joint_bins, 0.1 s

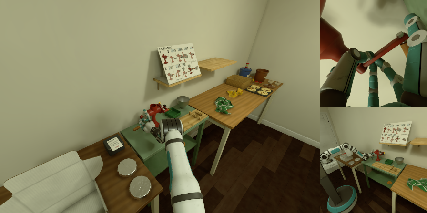R joints 25 68 77 -39 -66 -65, 857 -209 118, 98 18 6, -19 98 7, 4, tips 0 -13 145, 89 -29 145, 5 7 146, -6 7 145, -89 -29 145. Torso joints 712. Base. Head -32 32. Camera 20 137 821, 71 -45 -53, -54 -84 0

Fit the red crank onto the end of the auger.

128 128 128 128 128 128 32 128 128 128 128 128 128 128 128 128 128 128 128 128 128 128 128 128 128 128 128 128
